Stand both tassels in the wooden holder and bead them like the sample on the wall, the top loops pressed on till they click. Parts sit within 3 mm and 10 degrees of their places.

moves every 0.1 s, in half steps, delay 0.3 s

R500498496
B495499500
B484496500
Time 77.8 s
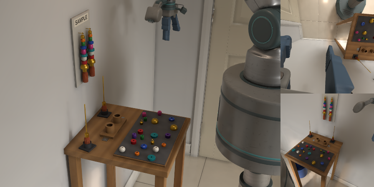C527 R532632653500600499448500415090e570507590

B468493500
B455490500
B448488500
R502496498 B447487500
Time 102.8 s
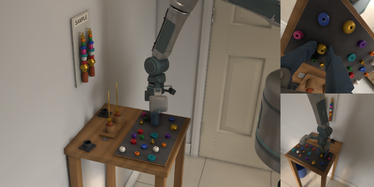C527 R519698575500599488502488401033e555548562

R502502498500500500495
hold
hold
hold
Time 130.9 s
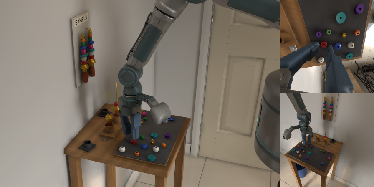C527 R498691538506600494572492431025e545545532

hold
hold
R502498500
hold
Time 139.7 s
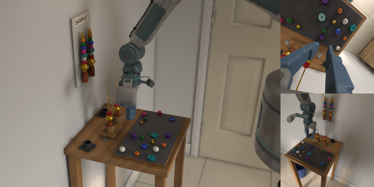C527 R495673539499600492491492401026e551531533

R474562467498492500500
R481552487498490500500
R488540497498490502500
R494526500500492502500
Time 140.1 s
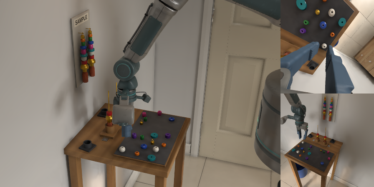C527 R489684525500600491497491400026e545542525

R498516502
R498508502
hold
hold
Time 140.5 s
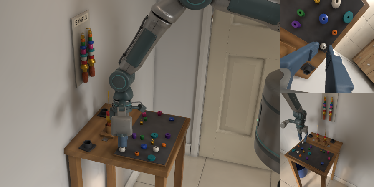C527 R487691525501600491503491400026e543549525

hold
R502498500
hold
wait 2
R504506500
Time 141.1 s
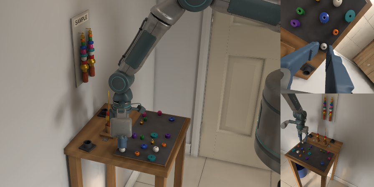C527 R487692525500600491503491400026e543550525

R504516498
R504522498
R502522498
R502516500
R504512500
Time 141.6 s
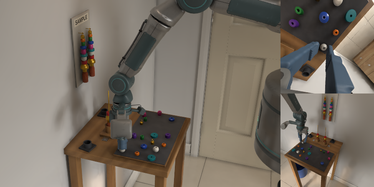C527 R487694525501600491503491400026e542552525

R504506500
hold
R502498500500500500490
hold
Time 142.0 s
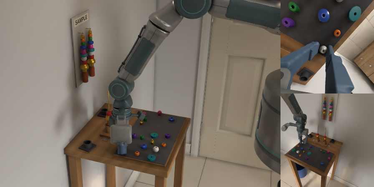C527 R487698524501600491503491400026e541555525

hold
hold
hold
R502490500500500502495
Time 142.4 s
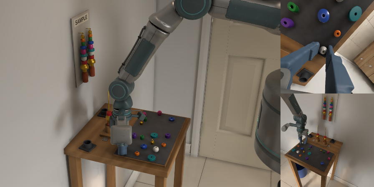C527 R487698524501600491503491400021e541555525

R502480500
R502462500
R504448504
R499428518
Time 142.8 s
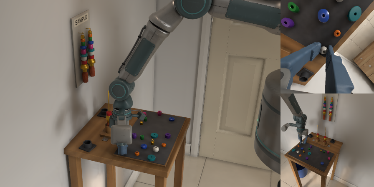C527 R487697524500600491503491400020e542554525

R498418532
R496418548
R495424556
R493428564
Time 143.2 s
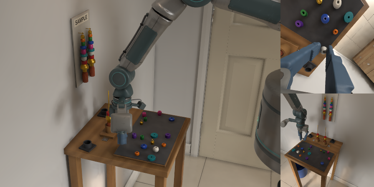C527 R486683528499600491503491400021e545543527

R491430566
R490434570
R490436572
R490438572
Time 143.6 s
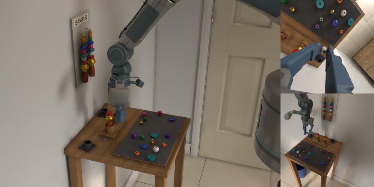C527 R485670539500600491503491400020e549536532

R490440574
R490442576
R490444576
R492454570
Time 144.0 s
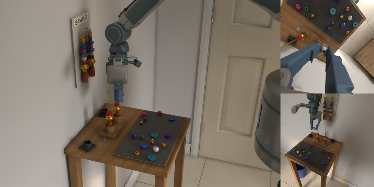C527 R482655556500600490503490400020e554531541

R495464562
R496476548
R496482534
R499490522
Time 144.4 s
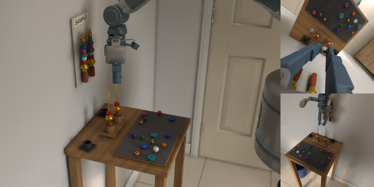C527 R480646571500600490503490401020e556531548

R499494514
R502498506
R502498502
hold
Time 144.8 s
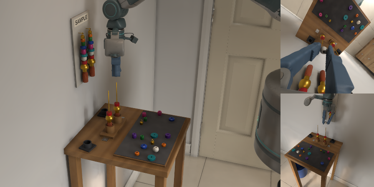C527 R479644576500600491503491400020e556532550

R504496500
hold
hold
hold
R502510498
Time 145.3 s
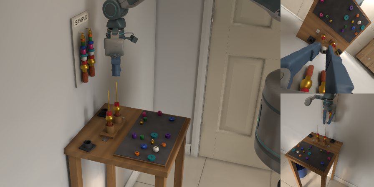C527 R479644577500600491503491400020e556532551

R504522498
R504530498
R502532500
R502530500
R502528500
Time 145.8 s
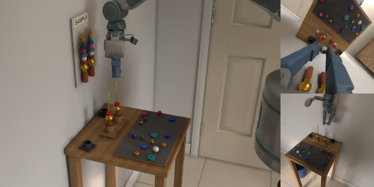C527 R479647577500600491503491400020e555535551

R502532500
R502540500
R504546500
R504546500
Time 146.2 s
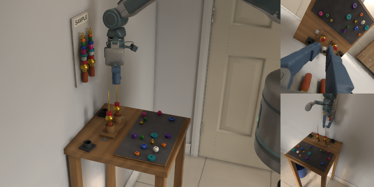C527 R479653577500600491503491400020e554538552

R504548500
R502546500
R502544498
R502538498
